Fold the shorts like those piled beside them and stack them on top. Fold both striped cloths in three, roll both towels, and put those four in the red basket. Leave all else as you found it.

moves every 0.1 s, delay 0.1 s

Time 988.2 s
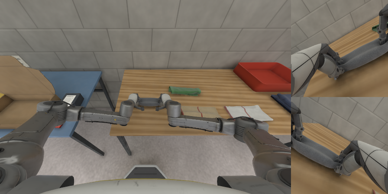C549 R528657370486594531502469595011t515532635i525557636m507562636r489555633e615609293 L483657371514594531501531405007t516462635i527441636m506438635r489441633e392599309 E500549

Rt505539483i495479490m499488495r500493497 Lt505463483r500506498
Rt505537483 Lt505464483r500504498
Rt505536483i492482491 Lt505463483i498523490r500504498
Rt505536483i492480491 Lt505463483m500510496r500505498
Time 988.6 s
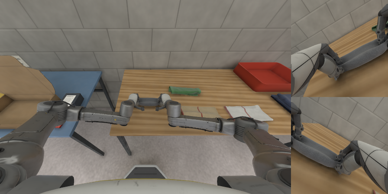C549 R528657370486594531502469595004t516538634i528556636m506561636r489553632e615609293 L484657371515594531500531405007t516462635i523440636m506438635r489444631e393599309 E500549

R500503499500500500500t505536483i494479490 Lt505463483r500504498
Rt504536483i496477489 Lt505463483
Rt505536483m500488494 Lt505463482
Rt505536483 Lt505463482i498524489
R501502499499500500500t505536483 L499502499t505463482
R501499499t505536483e501494504 L499499499499500500500t505463482
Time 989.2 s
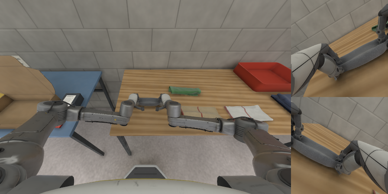C549 R528657370486594531501469595004t517539634i526557636m507561635r489552631e615609293 L483657371515594531500531405006t516462635i523440636m507439635r489443631e392599309 E500549

R500496499498500500500t505536483i494478490e502492506 L499496499498500500500t505463482m499510495
R500494499498500500500t505536483e501494505 L499494499498500500500t505463482
R501493499498500500500t505536483r500496498 L499493498498500500500t505463483
R501491499498499500500t505536483m498487495 L499492498498500500500t505463483
